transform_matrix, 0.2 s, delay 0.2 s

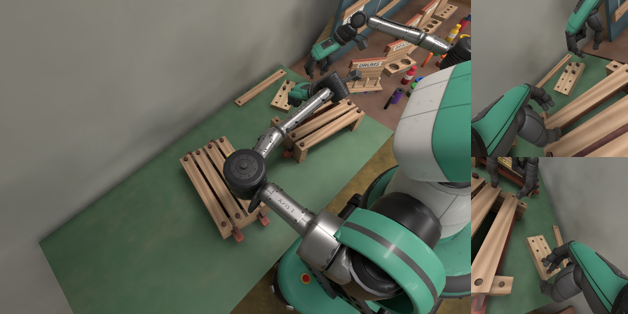R 545 -337 123, 0 2 -100, 58 81 1, 27, tips 15 26 123, 24 67 127, 6 68 126, -10 40 66, -22 39 59. L 459 -131 153, 1 -3 -100, -97 25 -2, 42, tips 15 -18 125, 24 -75 125, 6 -75 126, -10 -41 65, -21 -39 59. Base. Camera 157 421 828, 41 -32 -85, -69 -72 -6
right matrix: -0.814 0.582 0.004 0.545 0.582 0.813 0.015 -0.337 0.006 0.015 -1.000 0.123; gripper: 0.027; thumb: 0.015 0.026 0.123; index: 0.024 0.067 0.127; middle: 0.006 0.068 0.126; ring: -0.010 0.040 0.066; little: -0.022 0.039 0.059
left matrix: -0.254 -0.967 0.012 0.459 -0.967 0.254 -0.025 -0.131 0.021 -0.018 -1.000 0.153; gripper: 0.042; thumb: 0.015 -0.018 0.125; index: 0.024 -0.075 0.125; middle: 0.006 -0.075 0.126; ring: -0.010 -0.041 0.065; little: -0.021 -0.039 0.059
base: 0.000 0.000 0.000

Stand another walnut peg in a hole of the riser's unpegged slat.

right matrix: -0.834 0.551 0.002 0.618 0.551 0.834 0.000 -0.288 -0.001 0.001 -1.000 0.083; gripper: 0.024; thumb: 0.015 0.027 0.124; index: 0.024 0.066 0.125; middle: 0.006 0.067 0.125; little: -0.021 0.039 0.059
left matrix: -0.254 -0.967 0.009 0.459 -0.967 0.254 -0.022 -0.131 0.019 -0.014 -1.000 0.153; thumb: 0.016 -0.018 0.125; middle: 0.006 -0.074 0.126; ring: -0.010 -0.040 0.066; little: -0.021 -0.039 0.060
